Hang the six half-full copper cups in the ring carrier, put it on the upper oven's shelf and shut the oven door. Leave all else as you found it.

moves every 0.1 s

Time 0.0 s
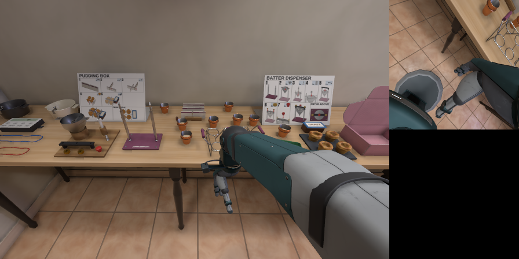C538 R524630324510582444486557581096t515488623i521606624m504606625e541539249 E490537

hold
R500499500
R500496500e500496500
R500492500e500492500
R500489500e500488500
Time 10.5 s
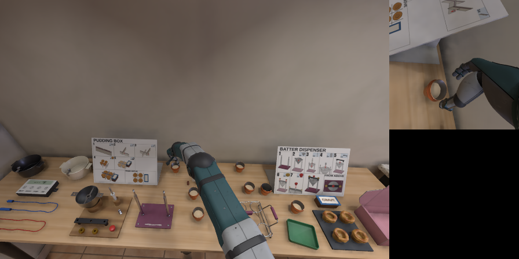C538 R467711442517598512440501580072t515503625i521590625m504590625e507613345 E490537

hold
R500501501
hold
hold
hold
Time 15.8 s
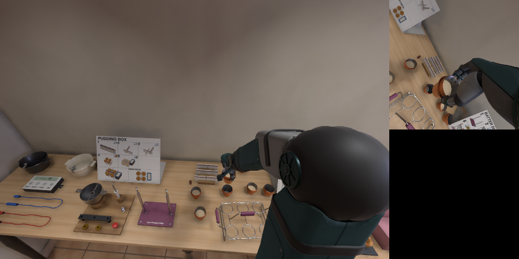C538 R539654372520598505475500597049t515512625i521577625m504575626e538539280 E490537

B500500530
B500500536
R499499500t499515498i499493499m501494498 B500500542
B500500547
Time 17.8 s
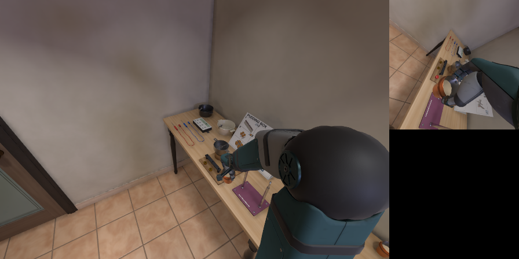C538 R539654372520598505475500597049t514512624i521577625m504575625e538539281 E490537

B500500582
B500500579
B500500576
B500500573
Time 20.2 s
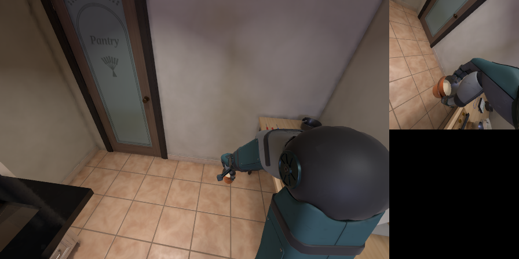C538 R540654372520598505475500597049t515512624i521577625m504575625e538539280 E490537

R501499499 B447501469
B442501466
B438502462
B434502460
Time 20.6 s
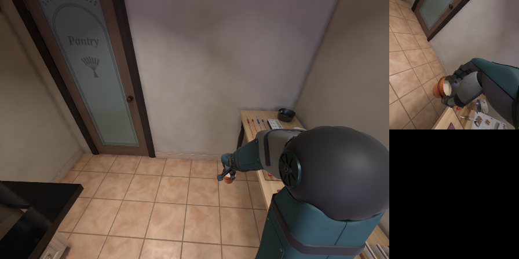C538 R540654372520598505476500597049t515512624i521577625m504575625e538539280 E490537

B432502460
B430503459
B431503458
B432503460
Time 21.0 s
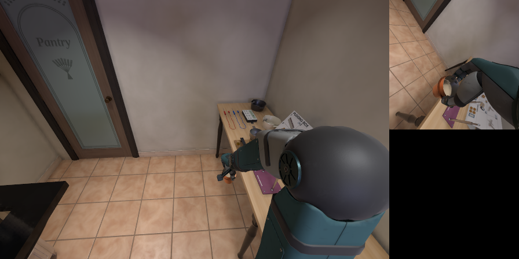C538 R540654372520598505476500597049t515512624i521577625m504575625e538539281 E490537

B434502462
B436502464
B441502465
B446502467
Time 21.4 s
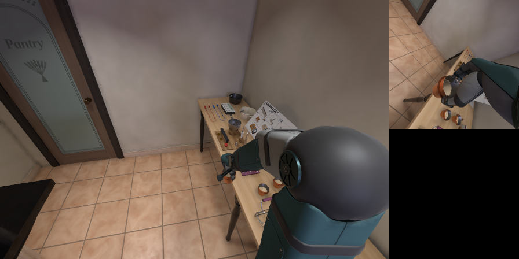C537 R539654372520598505476500597049t515512624i521577625m504575625e538539281 E490537

B451502472
B458501476
B466501481
B474501485
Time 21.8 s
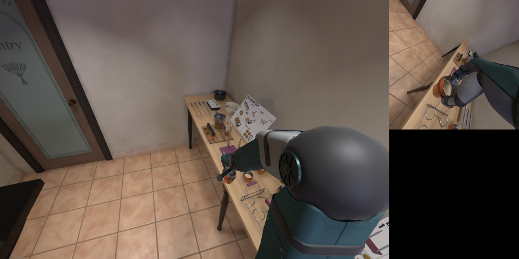C537 R539654372520598505476500597049t515512624i521577625m504575625e538539281 E490537

R499501502t502514499m500494499 B481501490
B490500495
hold
hold
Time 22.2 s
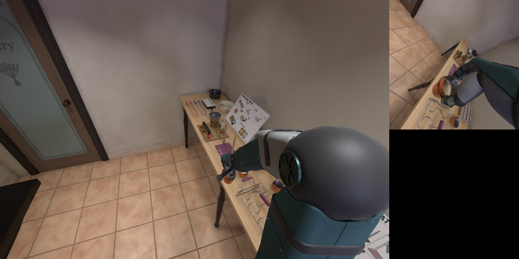C537 R539654372520598505475500597049t516512624i521577625m504575625e538539281 E490537

hold
hold
Rt499514498
hold
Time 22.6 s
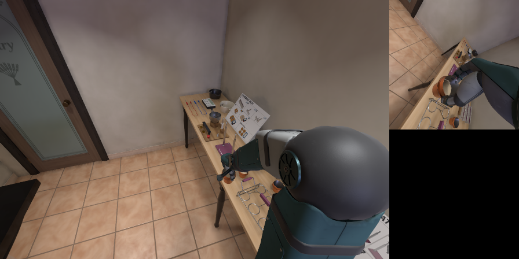C537 R539654372520598505475500597049t516512624i521577625m504575625e538539281 E490537

hold
R505506499500501500500
R512513498500503500500
R520522498500505500500
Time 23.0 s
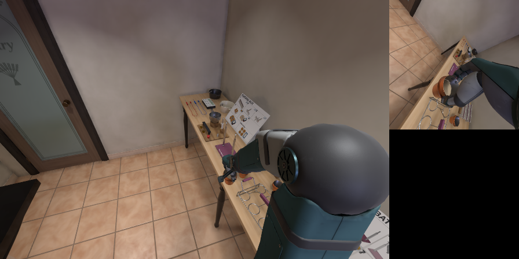C538 R542657372520598505478500597049t515512624i521577625m504575626e539539283 E490537

R527529498500507500500
R531534497500509500500
R533536496500509500500
R534537496500509499500
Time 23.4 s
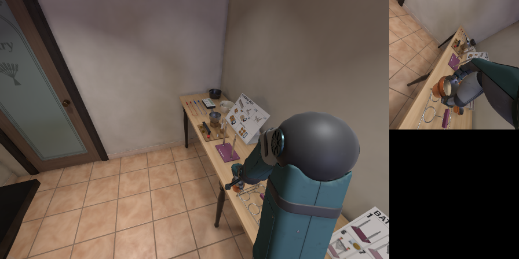C538 R554671370520598502490500599049t515512624i521577625m504575626e543543296 E490537

R535538496500509499500
R535538496501509499500
R535538496501509499500
R534538495500508499500
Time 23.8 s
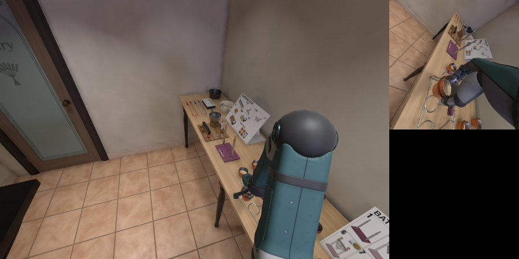C538 R568688369520598500503500600049t515512624i521577625m504575626e552553312 E490537

R532538495500508500500
R528535497500507500500
R522529497500505499500
R514520497500503499500
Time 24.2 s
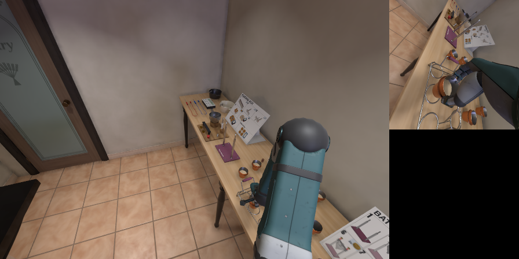C538 R579703367520598497513500599049t515512624i521577625m504575626e562565323 E490537

R507512498
R503506499
R501503500
hold
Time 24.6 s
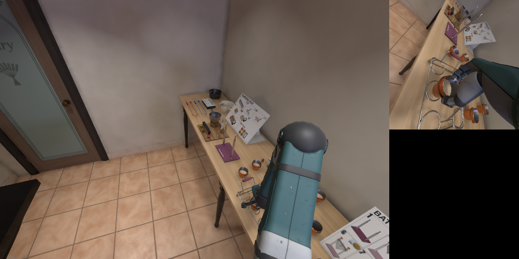C538 R581707367521598497514500599049t515512624i521577625m504575626e564568326 E490537

hold
hold
R501507500500501500500
R502515501
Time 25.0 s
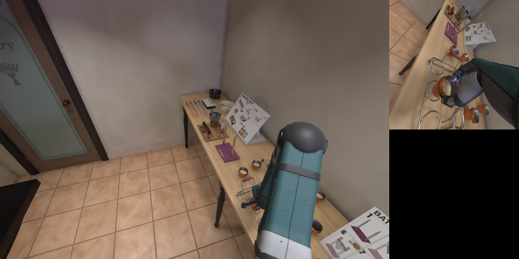C538 R582709367521598497514500599049t515512624i521577625m504575626e565569327 E490537

R501520502
R500521501
R500520500t499514499i500493499
R500519499
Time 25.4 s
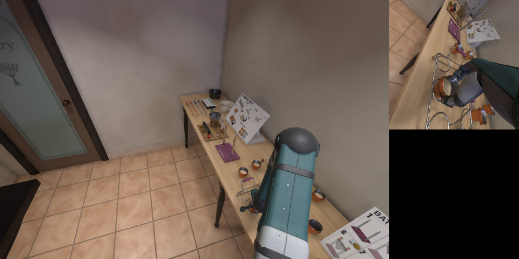C538 R582718367521598497515500599049t515512624i521577625m504575626e567578332 E490537

R500515500
R500510500t500511499i500495499m500495499
R500504500t500504500i500498500m500498500
Rt500499500i500501500m500501500
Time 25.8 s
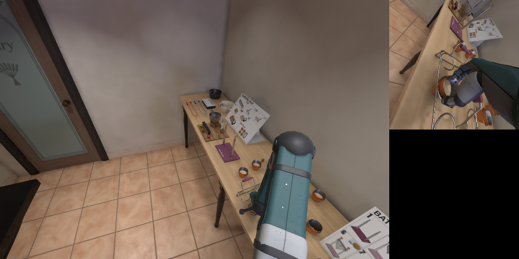C538 R582722368521598497515500599050t514512624i521577625m504575626e568582335 E490537

R500502500500500500500t500497500i500503500m500503500
Rt500495500i500505500m500505500
Rt501495500i500508501m500509500
Ri500507501
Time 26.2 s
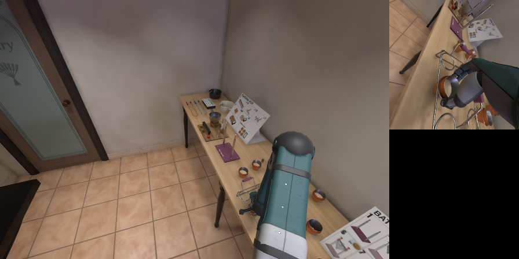C538 R582723367521598497515500599060t514507625i521583625m504581626e568582335 E490537

Rt501500500i500503500m500504500
Rt500503500i500499500
hold
Ri500499500
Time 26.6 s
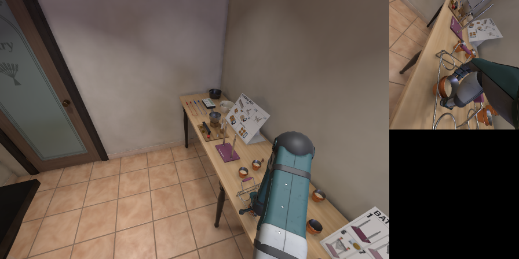C538 R582723367521598497515500599063t515508624i521585626m504585626e568582335 E490537

hold
hold
E492502
E468506
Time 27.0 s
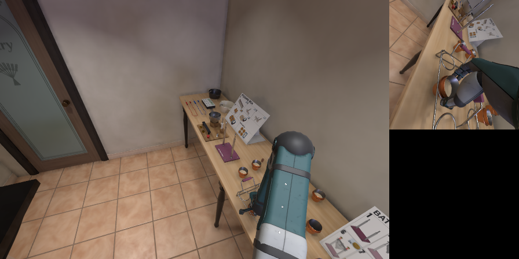C538 R581722368521598497514500599062t515508624i521585626m504585626e568582335 E490537

E436512
E404518
E385522
E382522
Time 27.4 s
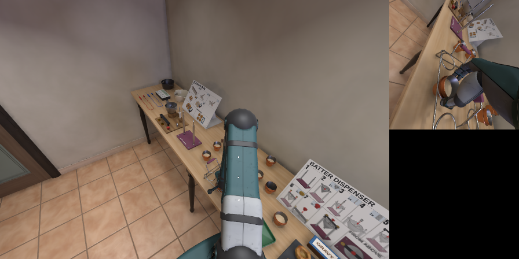C541 R529721388520598505479500598062t515508624i521585626m504585626e527581352 E470541

E398519
E430513
hold
hold
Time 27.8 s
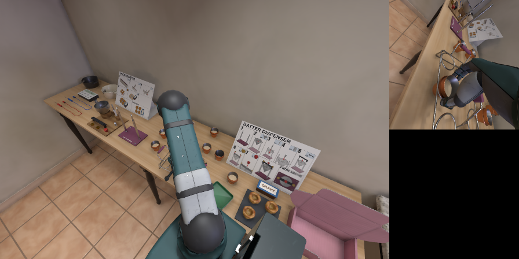C545 R471720388517598511446500584062t515508624i521585626m504585626e482580354 E449545

hold
hold
hold
hold
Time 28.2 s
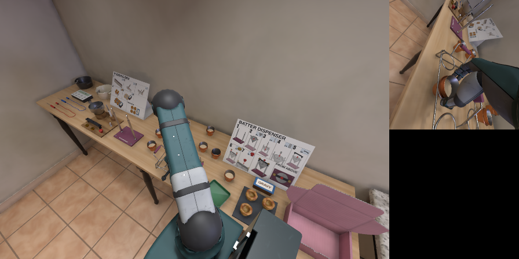C545 R468720387517598512445500583062t515508624i521585626m504585626e480580354 E448545

R500498500
R501491499
R503482499500501500500
R510471497500503501500
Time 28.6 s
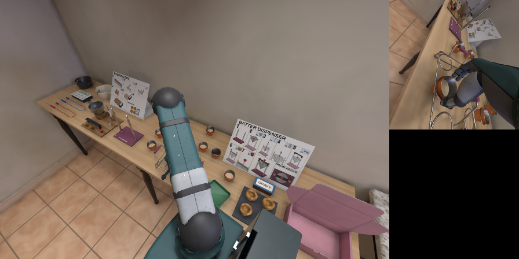C545 R469716387517598512445499584062t515508625i521585626m504585626e481576352 E448545

R519465493499506501500t500495500i500506500m500505500
R531469489499511502500
R542478487498515503500
R547489487498516503500
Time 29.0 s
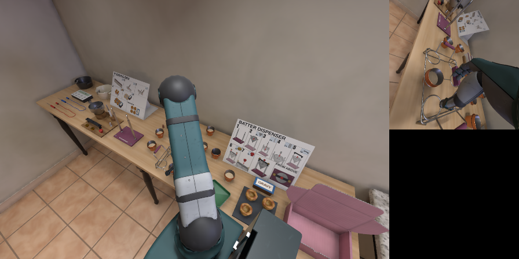C545 R481703383515599508459499591071t515504625i521590626m504590626e491563345 E448545

R549497486499517503500
R549500487499518503500
R548502489499518503500
R547502492499518502500
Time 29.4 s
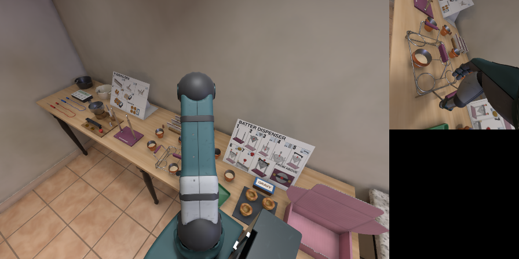C545 R501702377511599503484499599072t515504625i521590626m504590626e503561345 E448545

R547502494500518502500
R547502495500518502500
R547502497500518502500
R548502499500518502500
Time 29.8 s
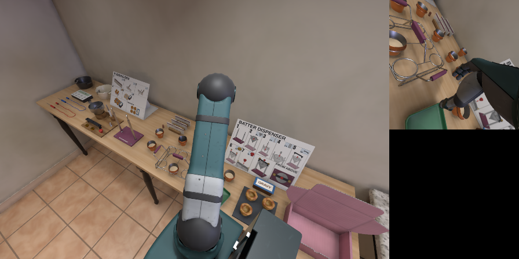C545 R520703375507600500511499599072t515504625i521590626m504590626e516562344 E448545

R550502501500518502500
R551503502500518503500
R551504503501517503500
R547506503501515502500
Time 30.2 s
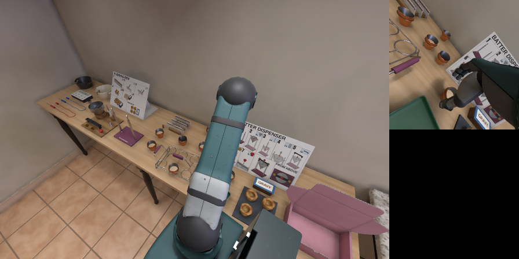C545 R540704376502600499537500593072t515504625i521590626m504590626e529563341 E448545

R541509502501513502500
R528510501501509501500
R516510500500504500500
R507506499
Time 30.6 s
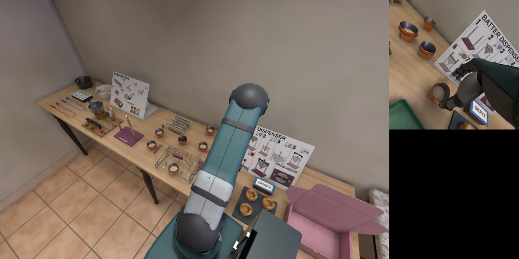C545 R552708377500600500549500587072t515504625i521590626m504590626e537568341 E448545

R502503499500501500500
hold
R501501500
hold
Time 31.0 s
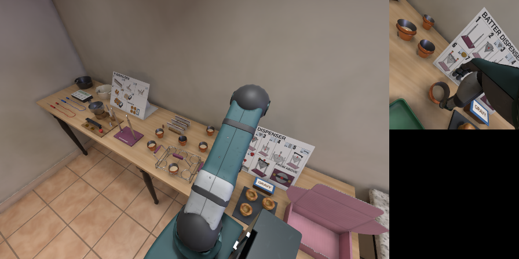C545 R553709377500600500550500587072t515504625i521590626m504590626e538569342 E448545

hold
R499508500500499499500
R498517500t500504500i500497500m500495500
R499523500
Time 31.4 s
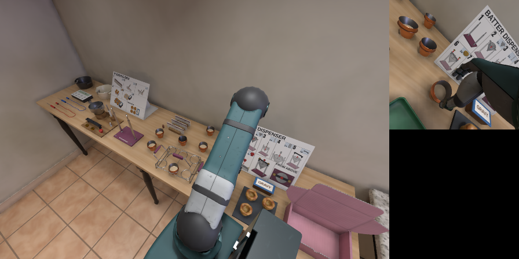C545 R553712377500600500549500587070t515504625i521590626m504589626e539572344 E448545

R499524500t500504500i500497500m500495500
R499518499t500504500i500497500m500495500
R500511500t500504500i500497500m500495500
R500505500t500504500i500496500m500494500
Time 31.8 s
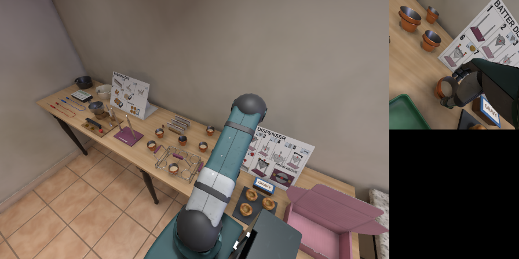C545 R553720377500600500549500587059t515510625i521586626m504582626e541580348 E448545

Rt500504500i500496500m500494500
R500500500t500499500i500496500m500494500
Ri500496500m500494500
Ri500495500m500499499
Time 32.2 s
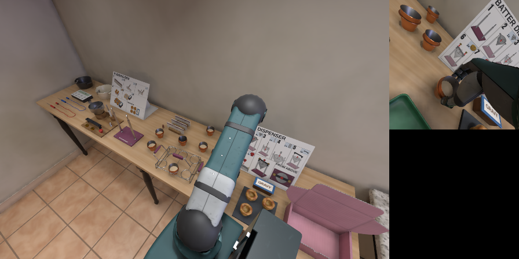C545 R553721377500600500549500587054t515510625i521581626m504576626e541580348 E448545

Ri500495500
R499498500i500495500
R498491501500499500500i500499500
R496482503500498500500t500506500i500497499m500498500
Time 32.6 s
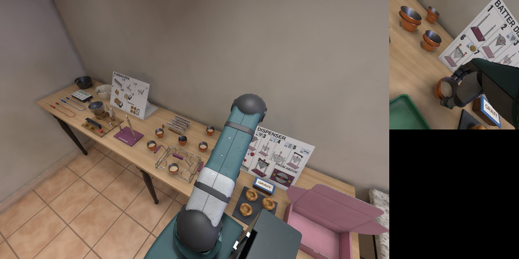C545 R552719377500600500549500587054t515508625i521577626m504576625e540579347 E448545

R488472509500496500500t501512499i500494498m501496499
R480464515500494500500t501515499i500491498m501495499
R473462520500491500500
R468465524500490500500t501514499i500490499m500495499
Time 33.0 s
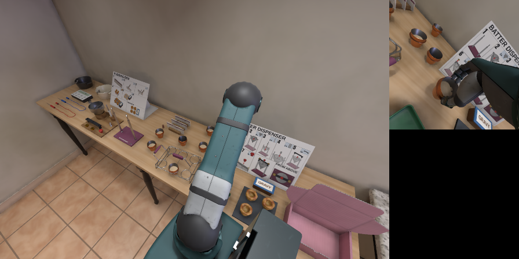C545 R545705383501600500540499591051t515510624i521576625m504575625e531566342 E448545

R465468526500489501500
R462472527499489501500
R459477528500489501500
R455482527500488500500
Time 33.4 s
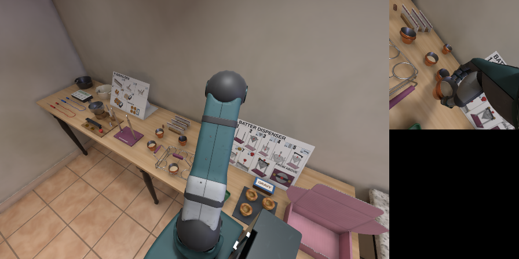C545 R529693394500600500525500597050t515510624i522576625m504575625e518557338 E448545

R451489525500487500500
R449496524500488500500
R449504521500488501500
R448510518500488501500
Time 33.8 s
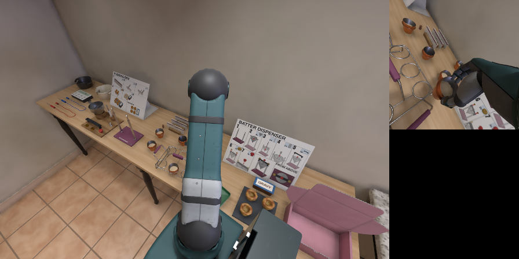C545 R509691404501600499506501600050t515510625i522576625m504575625e508557340 E448545

R449515516501489501500
R450518514501490501500
R455520512500491501500
R463521510500492500500
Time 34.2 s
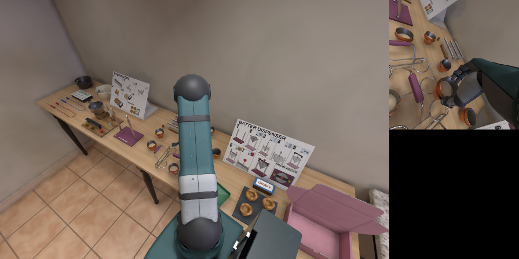C545 R488698411500600499491501600050t515510625i522576625m504575625e498565347 E448545

R475517507501495500500
R486512503501498501500
R494507501
R498504500500500500500
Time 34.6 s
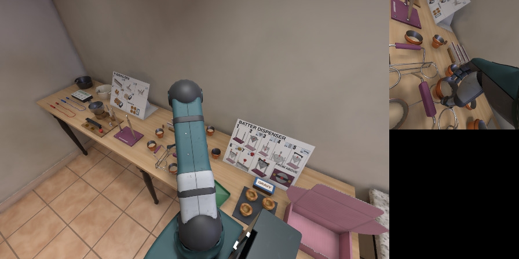C545 R481704413500600500486500599050t515510625i522576625m504575625e494570351 E448545

hold
hold
hold
R501507501
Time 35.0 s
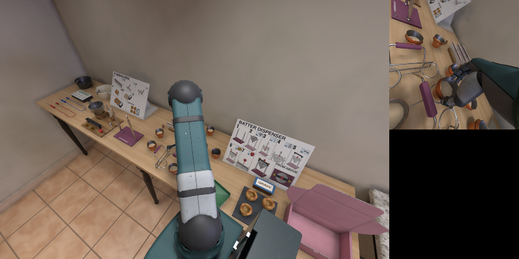C545 R481704413500600500486500599050t515510625i522576625m504575625e494570351 E448545

R502514504
R502519504
R501520502
R500520501
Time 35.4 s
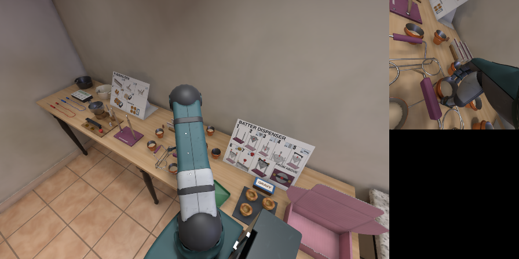C545 R482712414500600500486500599050t515510625i522576625m504575625e494577355 E448545

R500519500
R500514500
R500509500t501511499i499493499m500496499
Rt500504500i500498500m500499500
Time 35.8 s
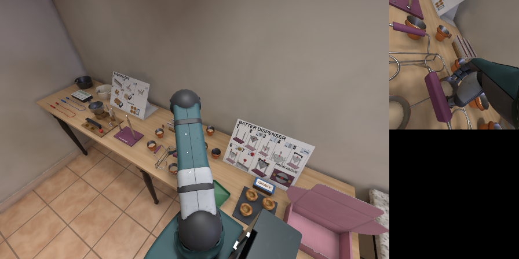C545 R482718414500600500486500599050t515510624i522576625m504574625e493582358 E448545

R500502500t500499500i500501500m500502500
Rt500497500i500503500m500504500
Rt500495500i500505500m500505500
Ri500508500m500508500
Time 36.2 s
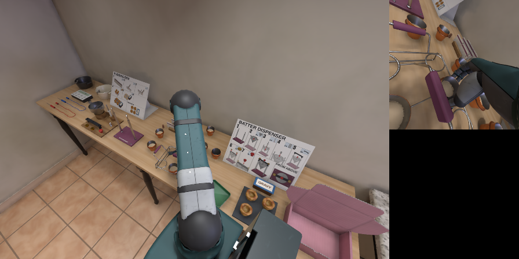C545 R482719414500600500486500599057t515507624i522579625m504578625e493583359 E448545

Rt500499500i500506500
Rt500503500
hold
hold
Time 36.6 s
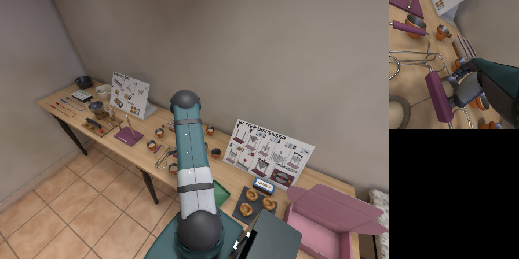C545 R482719414500600500486500599062t515507624i522585625m504584625e493583359 E448545

R498491500
R493481502500498500500t500495500i499505500m500506501
R480475507501493498500
R467474511501488496500i500504500
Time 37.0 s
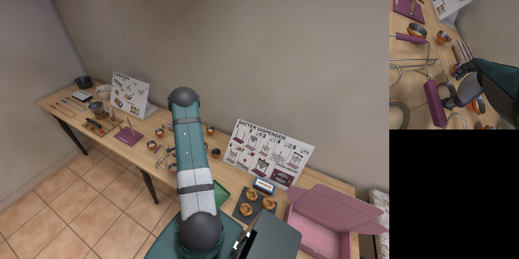C545 R477712416501600501481499598070t515504625i521589625m504589626e491578356 E448545

R456479515501486496500
R450486517502484495500
R447492518502484495500
R446496518503484495500
